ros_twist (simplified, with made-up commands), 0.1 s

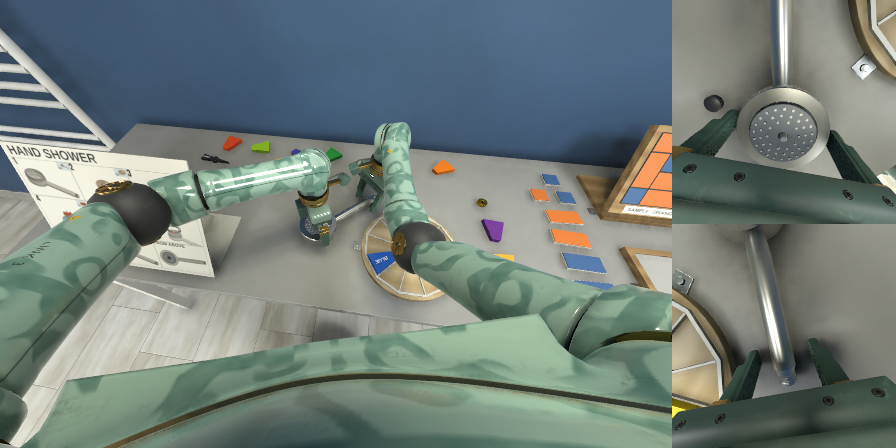R 539 -156 836, -11 22 -97, 89 46 1, 60. L 454 0 862, 0 0 -100, -97 -23 0, 110. Base. Camera 123 -9 1393, 52 -7 -85, -12 -99 0

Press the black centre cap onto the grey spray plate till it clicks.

right_twist: {linear: {x: 0.000, y: -0.002, z: 0.109}, angular: {x: -0.04, y: -0.03, z: 0.00}}
right_gripper: {position: 0.060}
left_twist: {linear: {x: 0.038, y: 0.011, z: 0.117}, angular: {x: 0.00, y: 0.01, z: 0.14}}
left_gripper: {position: 0.110}
cmd_vel: {linear: {x: 0.000, y: 0.000}, angular: {z: 0.00}}
